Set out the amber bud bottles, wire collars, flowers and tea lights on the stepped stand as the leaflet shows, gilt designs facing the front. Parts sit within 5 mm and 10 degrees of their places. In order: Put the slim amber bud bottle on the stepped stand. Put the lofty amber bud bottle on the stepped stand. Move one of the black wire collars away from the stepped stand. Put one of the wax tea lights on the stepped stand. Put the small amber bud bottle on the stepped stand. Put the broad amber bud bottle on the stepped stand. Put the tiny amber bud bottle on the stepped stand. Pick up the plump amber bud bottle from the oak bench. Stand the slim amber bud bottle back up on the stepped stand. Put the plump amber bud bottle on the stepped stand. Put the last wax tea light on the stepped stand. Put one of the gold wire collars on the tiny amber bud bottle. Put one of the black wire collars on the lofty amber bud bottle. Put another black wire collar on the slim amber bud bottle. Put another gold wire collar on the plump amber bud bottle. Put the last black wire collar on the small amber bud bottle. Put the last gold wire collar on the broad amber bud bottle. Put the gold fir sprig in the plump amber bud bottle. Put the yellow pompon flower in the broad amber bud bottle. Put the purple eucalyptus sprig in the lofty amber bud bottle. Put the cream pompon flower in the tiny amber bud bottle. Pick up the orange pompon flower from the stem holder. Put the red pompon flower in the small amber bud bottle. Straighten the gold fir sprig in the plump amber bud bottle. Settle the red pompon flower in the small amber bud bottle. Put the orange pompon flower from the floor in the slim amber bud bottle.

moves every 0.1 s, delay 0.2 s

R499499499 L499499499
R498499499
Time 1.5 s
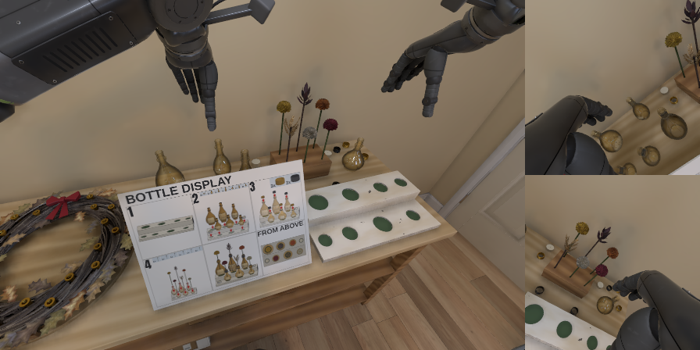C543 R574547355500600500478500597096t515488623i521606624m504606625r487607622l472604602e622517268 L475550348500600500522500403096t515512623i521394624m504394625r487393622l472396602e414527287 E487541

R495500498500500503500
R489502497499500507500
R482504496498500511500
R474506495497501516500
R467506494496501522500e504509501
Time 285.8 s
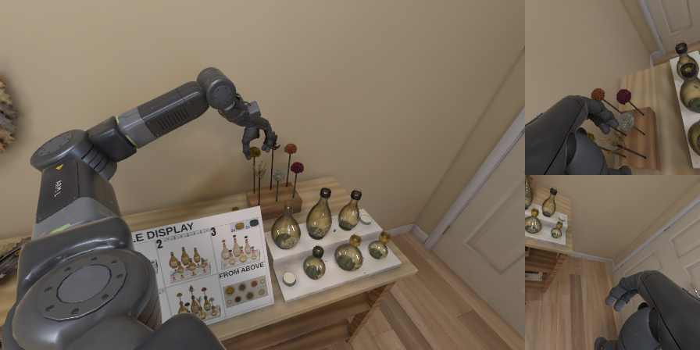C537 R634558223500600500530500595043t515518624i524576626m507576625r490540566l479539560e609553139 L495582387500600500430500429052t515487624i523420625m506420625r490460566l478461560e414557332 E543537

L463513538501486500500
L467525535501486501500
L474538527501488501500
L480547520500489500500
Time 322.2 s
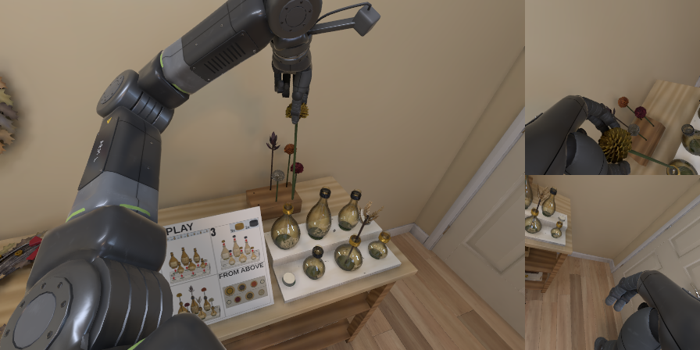C537 R634558223500600500530500595043t515518624i524576626m507576625r490540566l479539560e608553139 L520544362501600504477504403039t515480625i524426626m506426625r490460565l479461559e444535344 E543537

L499504500500500502500e498496498
L499503500e498495498
L499505500
L499508500
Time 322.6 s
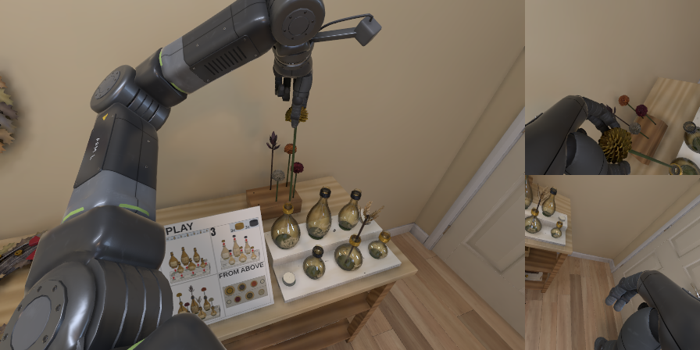C537 R634558223500600500530500595043t515518624i524576626m507576625r490540566l479539560e608553139 L519547362498600505477504403039t515481625i524426626m506426625r490460565l479461559e443533343 E543537

L499509500
L500509501
L500506501
hold
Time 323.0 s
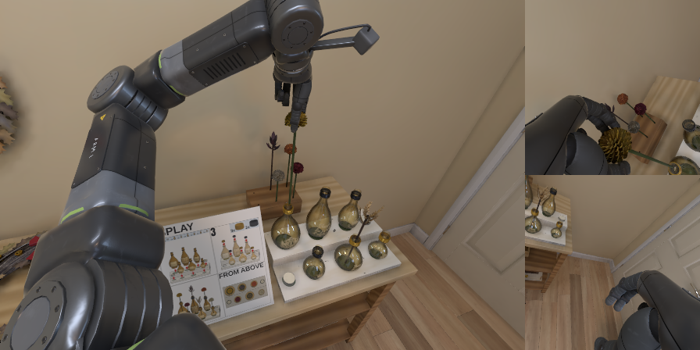C537 R634558223500600500530500595043t515518624i524576626m507576625r490540566l479539560e608553139 L519550362498600505477504403039t515481625i524426626m506426625r490460565l479461559e442534343 E543537

L499500500
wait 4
L499499501
hold
hold
hold
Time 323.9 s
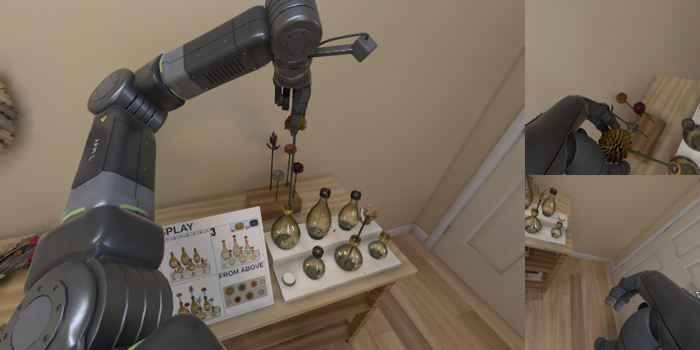C537 R634558223500600500530500595043t515518624i524576626m507576625r490540566l479539560e608553139 L519551363498600505477504403039t515481625i524426626m506426625r490460565l479461559e442534343 E543537

L499505500
L499511500
L499520500
L498528500
L498535501
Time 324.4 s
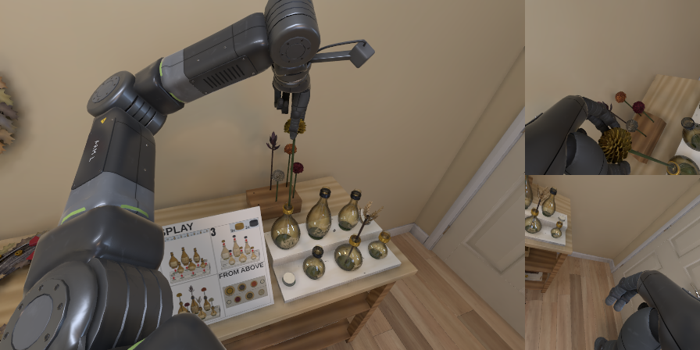C537 R634558223500600500530500595043t515518624i524576626m507576625r490540566l479539560e608553139 L519554363498600505477504403039t515481625i524426626m506426625r490460565l479461559e441535343 E543537

L498538500
L498541500
L498541500e490512499
L499540500e493510499
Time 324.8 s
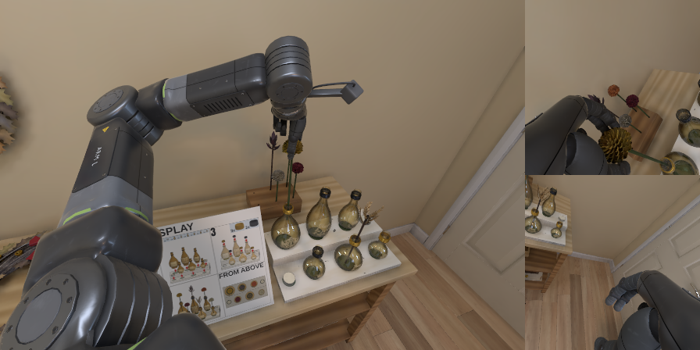C537 R634558223500600500530500595043t515518624i524576626m507576625r490540566l479539560e608553139 L519569362498600505477504403039t515481625i524426626m506426625r490460565l479461559e438541344 E543537

L499538500e495513500
L499535500e497512500
L499529500e497510500
L499520500
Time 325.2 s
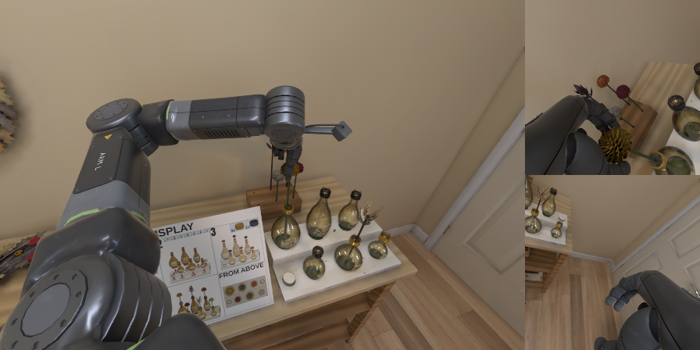C537 R634558223500600500530500595043t515518624i524576626m507576625r490540566l479539560e608553139 L519585362498600504477504403039t515481625i524426626m506426625r490460565l479461559e435547344 E543537

L499511500
L500506500
hold
hold
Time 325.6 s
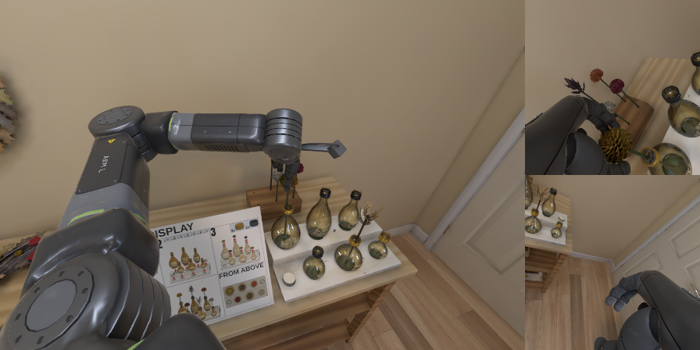C537 R634558223500600500530500595043t515518624i524576626m507576625r490540566l479539560e608553139 L518593362498600504477504403039t515481625i524426626m506426625r490460565l479461559e435550344 E543537

hold
L499500500
L499501500
L499502501
L500502501
L501501501500500501500
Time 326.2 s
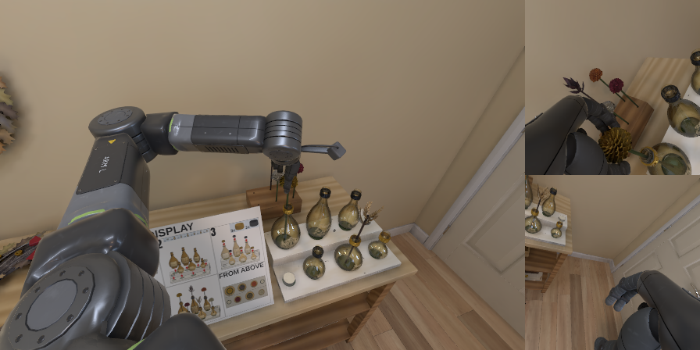C537 R634558223500600500530500595043t515518624i524576626m507576625r490540566l479539560e608553139 L518593362498600505477504403039t515481625i524426626m506426625r490460565l479461559e435550344 E543537

L502500502
L502499503499500501500
L502500503t500498500i500501500
L501500502499500501500t500499500
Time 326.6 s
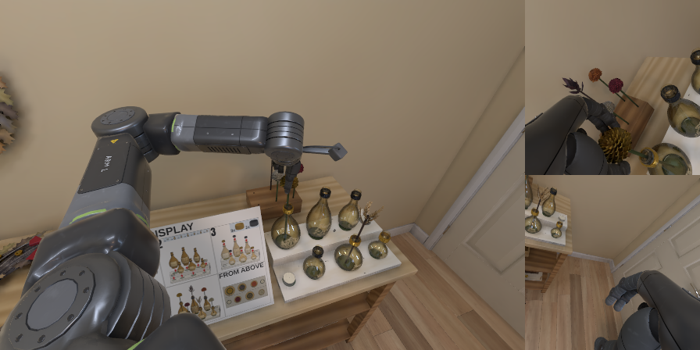C537 R634558223500600500530500595043t515518624i524576626m507576625r490540566l479539560e608553139 L519594363497600504477504403039t515481625i524426626m506426625r490460565l479461559e435550344 E543537

Lt500501500i500499500m500499500
L499499500t500502500i500498500m500498500
Lt500502500i500497500m500497500
Lt500503500i500497500m500497500
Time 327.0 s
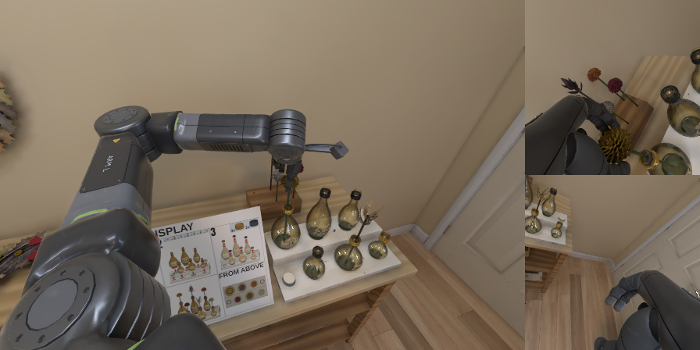C537 R634558223500600500530500595043t515518624i524576626m507576625r490540566l479539560e608553139 L519594363496600503477502403041t515481625i524426626m506426625r490460565l479461559e436550344 E543537

Lt500505500i500494500m500495500
Lt500505500r500500501
Lm500497500
Li500499500
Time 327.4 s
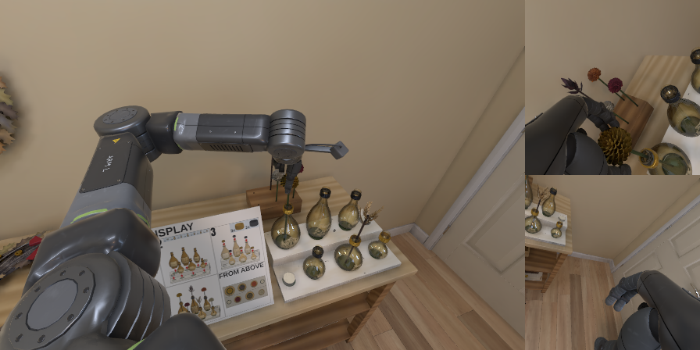C537 R634558223500600500530500595043t515518624i524576626m507576625r490540566l479539560e608553139 L519594363496600503477502403049t515485625i524421626m506421625r490460565l479461559e436550344 E543537

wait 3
L500488500
L500476500
L500466500
L499464500500501500500
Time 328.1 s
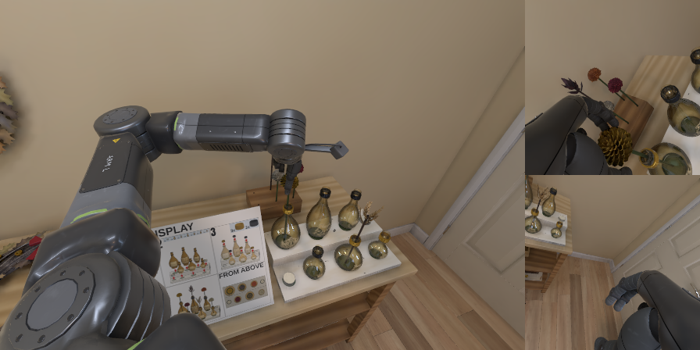C537 R634558223500600500530500595043t515518624i524576626m507576625r490540566l479539560e608553139 L519593363496600503477502403054t515488625i524419626m506419625r490460565l479461559e436549344 E543537

L496467501500507500500
L493473501499514499500
L491482502499518499500
L490489502499520499500
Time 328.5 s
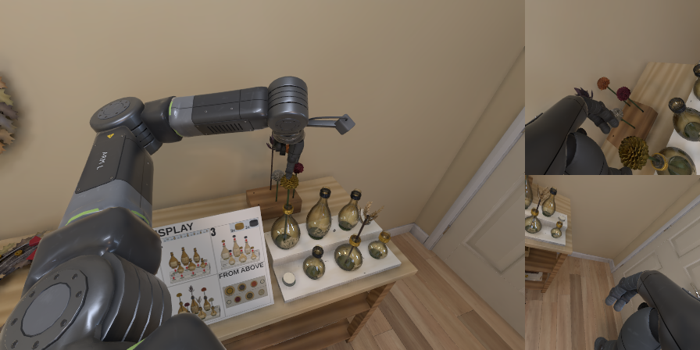C537 R634558223500600500530500595043t515518624i524576626m507576625r490540566l479539560e608553139 L519579363496600503473502404054t515488625i524419626m506419625r490460565l479461559e436546344 E543537

L490493502499521500500
L490493502499521499500
L491493501499520499500
L491493501498520499500
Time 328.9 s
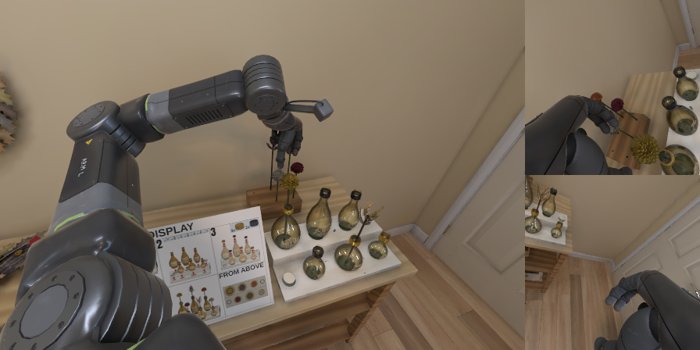C537 R634558223500600500530500595043t515518624i524576626m507576625r490540566l479539560e608553139 L516574364498600503448501415054t515488625i524419626m506419625r490460565l479461559e428547340 E543537

L491494501498521500500
L490494502499521499500
L490493502499520499500
L491494502499519499500
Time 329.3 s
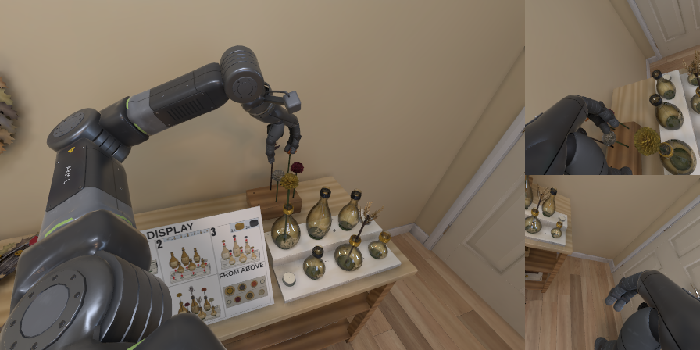C537 R634558223500600500530500595043t515518624i524576626m507576625r490540566l479539560e608553139 L512571364499600501426500433054t515488625i524419626m506419625r490460565l479461559e421550337 E543537

L493495501499516500500
L496496501499511500500
L498497500499506500500
hold
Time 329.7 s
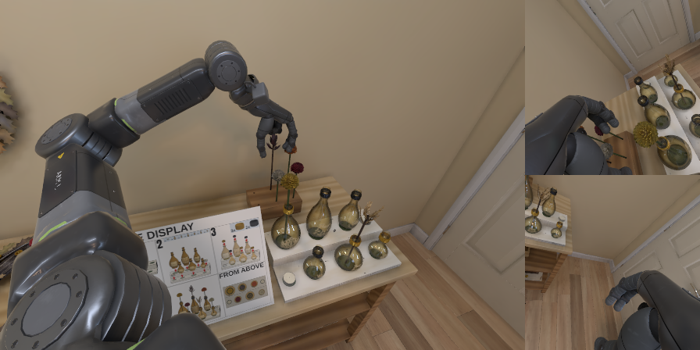C537 R634558223500600500530500595043t515518624i524576626m507576625r490540566l479539560e608553139 L509569365501600500411501455054t515488625i524419626m506419625r490460565l479461559e418551335 E543537

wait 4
L501500500
hold
hold
hold
